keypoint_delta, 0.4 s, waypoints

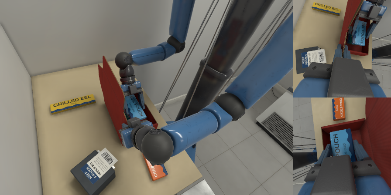R 14 583 449, 29 77 -57, -89 0 -45, 71. L -11 498 299, -35 70 63, 88 0 48, 8. Base. Camera 1559, 9 74 67, 99 -12 0

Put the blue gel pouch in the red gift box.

R499524499495499497504499502 L500503500497500498505501503 B500500500
